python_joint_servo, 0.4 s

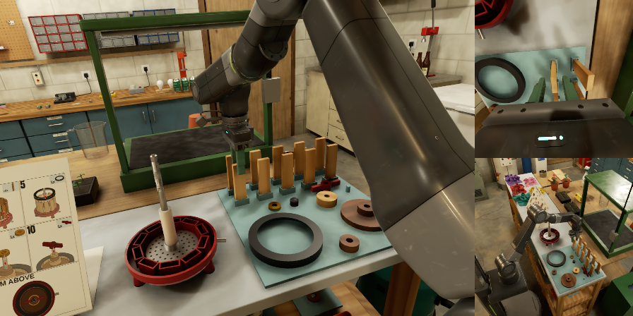R joints -14 50 62 0 68 -77, 671 89 129, 0 0 -100, 100 2 0, 34. Torso joints 514. Base. Camera -14 273 471, 88 -24 -41, -29 -96 -7
arm.servo_j([-0.250, 0.864, 1.080, -0.001, 1.195, -1.341])
arm.gripper.move(0.034)
torso.move(0.514)
base.move(0.000, 0.000, 0.000)

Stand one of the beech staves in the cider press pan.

arm.servo_j([-0.251, 0.865, 1.078, -0.001, 1.198, -1.335])
arm.gripper.move(0.000)
